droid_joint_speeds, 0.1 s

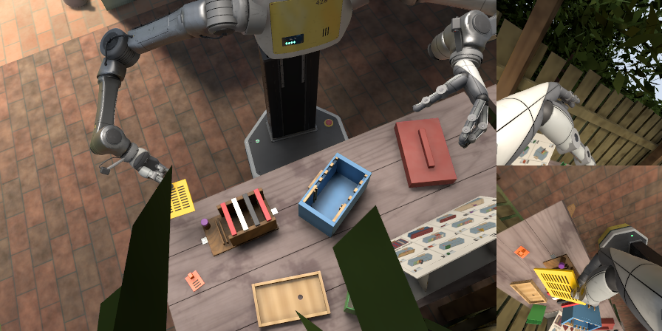R joints -30 66 19 91 -64 68 -65, 419 -532 208, 72 67 -16, -26 5 -96, 0, tips 17 42 135, 17 59 136, 7 48 69, -11 45 61. L joints 53 72 -35 135 32 -53 136, 622 148 594, 42 -85 -30, -91 -40 -13, 104, tips 9 10 133, 25 -112 135, 6 -113 135, -11 -113 131. Torso joints 811. Base. Camera 1015 -276 1405, -45 0 -90, 22 97 -11

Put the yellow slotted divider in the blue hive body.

[0.15, 0.37, -0.25, 0.54, 0.03, -0.20, 1.31, 1.00, 0.000, 0.000, 0.000, 0.000, 0.000, 0.000, 0.000, 0.000, 0.000, 0.000, 0.013, -0.001, 0.00, 0.00, 0.00, 0.00, 0.00, 0.00, 0.00, 0.00, 0.000, 0.000, 0.000, 0.000, 0.000, 0.000, 0.000, 0.000, 0.000, 0.000, 0.000, 0.000, 0.000, 0.000, 0.000, 0.00]
